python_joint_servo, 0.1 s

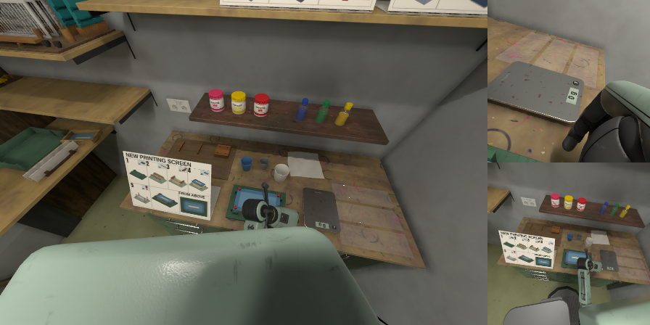R joints -88 -9 131 -44 -110 97, 236 334 84, 12 34 -93, 93 -36 -1, 11, tips 21 35 148, 21 78 150, 8 53 89, -13 49 80. Torso joints 737. Base. Head 86 52. Camera 34 74 811, 5 62 -78, 100 -7 0
arm.servo_j([-1.541, -0.156, 2.284, -0.768, -1.913, 1.690])
arm.gripper.move(0.011)
arm.move_thumb(0.021, 0.035, 0.148)
arm.move_index(0.021, 0.078, 0.150)
arm.move_middle(0.008, 0.053, 0.089)
arm.move_ring(-0.013, 0.049, 0.080)
torso.move(0.737)
base.move(0.000, 0.000, 0.000)
head.move(1.499, 0.900)

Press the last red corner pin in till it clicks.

arm.servo_j([-1.546, -0.165, 2.261, -0.767, -1.894, 1.713])
arm.gripper.move(0.012)
arm.move_thumb(0.020, 0.034, 0.149)
arm.move_index(0.020, 0.079, 0.150)
arm.move_middle(0.007, 0.053, 0.089)
head.move(1.497, 0.900)
